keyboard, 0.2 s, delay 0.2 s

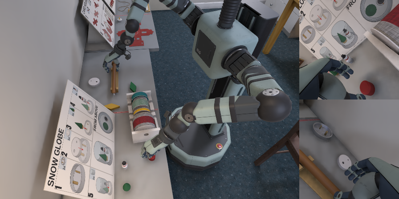R -204 763 835, 1 100 -9, -99 0 -11, 37, tips 12 14 105, 18 65 106, 3 64 105, -11 65 102. L 10 776 361, 0 100 1, 92 0 38, 46, tips 13 -10 105, 20 -69 106, 5 -69 105, -8 -34 56. Base. Camera 839, 0 77 63, 100 0 0

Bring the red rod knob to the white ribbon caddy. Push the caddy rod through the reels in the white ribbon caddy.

R> d1 f8 s2 x1 L> f10 w1
